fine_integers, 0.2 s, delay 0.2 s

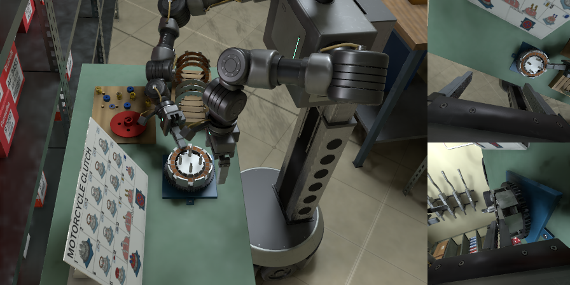R 478 155 88, -22 94 -26, 6 -25 -97, 6. L 447 389 293, 0 0 -100, 0 -100 0, 110. Camera 695 1061 1151, -22 -63 -74, -97 23 9
47790,15501,8787,-18206,-2114,1623,587,44746,38943,29284,-31415,-11,-1,11000

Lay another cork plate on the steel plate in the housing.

48087,14049,9444,-18217,-2100,1631,814,44746,38961,29280,-31417,-14,3,11000
